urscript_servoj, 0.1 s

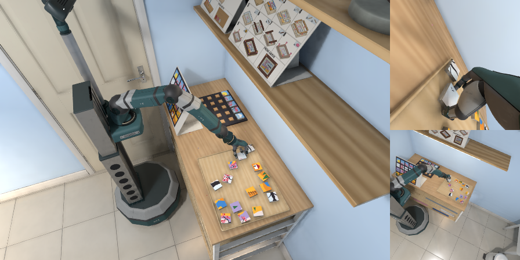R joints 32 65 76 -4 -33, 656 -377 22, -3 -37 -93, 99 -10 1, 30, tips 15 15 125, 16 76 125, 6 44 67. Torso joints 677. Base. Camera 162 -1058 1227, 19 62 -76, 93 -36 -6
servoj([0.5558, 1.1283, 1.3332, -0.0615, -0.5829])
rq_move(176)
set_thumb([0.015, 0.015, 0.125])
set_index([0.016, 0.076, 0.125])
set_middle([0.006, 0.044, 0.067])
set_torso([0.677])
set_base([0.000, 0.000, 0.0000])

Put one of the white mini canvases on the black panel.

servoj([0.5652, 1.1387, 1.2744, 0.0604, -0.2639])
rq_move(217)
set_thumb([0.016, 0.021, 0.124])
set_index([0.016, 0.071, 0.125])
